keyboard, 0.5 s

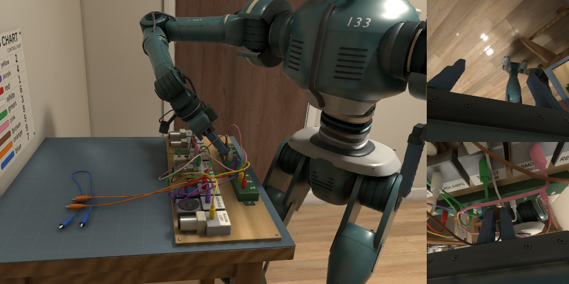R 42 360 852, 63 77 9, -15 0 99, 10. L 309 217 373, 0 100 0, -72 0 69, 110. Base. Camera 444, 2 37 93, 100 -5 0

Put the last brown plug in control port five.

R> d21 f12 w3 x10
